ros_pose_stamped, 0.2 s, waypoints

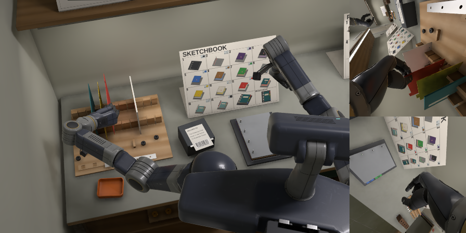R 621 19 290, -10 -65 -75, 73 47 -50, 9, tips 15 30 124, 15 64 126, 6 44 74, -10 40 66, -21 39 60. L 463 690 171, 84 31 -45, -32 95 6, 0, tips 18 -44 123, 23 -55 123, 6 -54 125, -10 -40 66, -22 -39 59. Base. Camera -494 141 1422, 61 18 -77, 23 -97 -4
right_pose: {position: {x: 0.6214, y: 0.0191, z: 0.2896}, orientation: {x: 0.387, y: 0.852, z: -0.338, w: 0.096}}
right_gripper: {position: 0.0091}
right_thumb: {thumb_x: 0.0149, thumb_y: 0.0296, thumb_z: 0.1242}
right_index: {index_x: 0.0152, index_y: 0.0636, index_z: 0.1255}
right_middle: {middle_x: 0.0064, middle_y: 0.0438, middle_z: 0.0741}
right_ring: {ring_x: -0.0096, ring_y: 0.0400, ring_z: 0.0662}
right_little: {little_x: -0.0213, little_y: 0.0393, little_z: 0.0596}
left_pose: {position: {x: 0.4630, y: 0.6903, z: 0.1709}, orientation: {x: -0.123, y: 0.843, z: 0.108, w: 0.513}}
left_gripper: {position: 0.0000}
left_thumb: {thumb_x: 0.0176, thumb_y: -0.0438, thumb_z: 0.1228}
left_index: {index_x: 0.0227, index_y: -0.0549, index_z: 0.1229}
left_middle: {middle_x: 0.0060, middle_y: -0.0536, middle_z: 0.1246}
left_ring: {ring_x: -0.0099, ring_y: -0.0403, ring_z: 0.0660}
left_little: {little_x: -0.0216, little_y: -0.0393, little_z: 0.0591}
base: {forward: 0.0000, left: 0.0000, turn_left: 0.000}

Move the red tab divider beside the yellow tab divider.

right_pose: {position: {x: 0.6213, y: 0.0192, z: 0.2896}, orientation: {x: 0.387, y: 0.852, z: -0.338, w: 0.096}}
right_thumb: {thumb_x: 0.0149, thumb_y: 0.0299, thumb_z: 0.1242}
right_index: {index_x: 0.0155, index_y: 0.0637, index_z: 0.1257}
right_middle: {middle_x: 0.0064, middle_y: 0.0437, middle_z: 0.0741}
right_ring: {ring_x: -0.0096, ring_y: 0.0400, ring_z: 0.0658}
right_little: {little_x: -0.0211, little_y: 0.0393, little_z: 0.0597}
left_pose: {position: {x: 0.4629, y: 0.6893, z: 0.1651}, orientation: {x: -0.121, y: 0.842, z: 0.112, w: 0.514}}
left_thumb: {thumb_x: 0.0203, thumb_y: -0.0691, thumb_z: 0.1096}
left_index: {index_x: 0.0205, index_y: -0.0419, index_z: 0.1166}
left_middle: {middle_x: 0.0050, middle_y: -0.0429, middle_z: 0.1189}
left_ring: {ring_x: -0.0099, ring_y: -0.0399, ring_z: 0.0656}
left_little: {little_x: -0.0217, little_y: -0.0393, little_z: 0.0586}
base: {forward: 0.0001, left: -0.0002, turn_left: 0.000}
